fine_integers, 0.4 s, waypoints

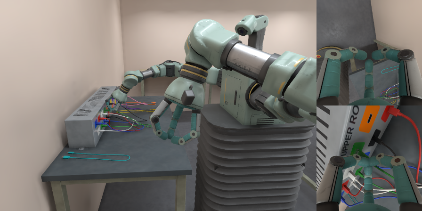R 705 -321 103, 57 -4 -82, -81 9 -57, 0, tips 0 -7 132, 6 1 133, -7 1 133. L 419 410 269, 36 13 -93, 87 32 38, 12, tips 0 14 132, 12 -7 132, -12 -7 133. Base. Camera 459 829 487, -4 -95 -30, -100 4 -2
70486,-32126,10288,-17805,19686,-6058,0,0,-749,13242,590,111,13339,-685,118,13310,41908,40985,26909,16485,23624,4589,1237,0,1440,13249,1216,-711,13249,-1206,-726,13258,0,0,0

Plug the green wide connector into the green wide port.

71884,-32211,10600,-17711,19622,-6062,2010,0,951,11664,-2010,-1155,10463,1900,-1069,10617,41974,40966,26882,16493,23632,4582,1268,0,1439,13255,1219,-729,13298,-1209,-746,13309,7,-1,2
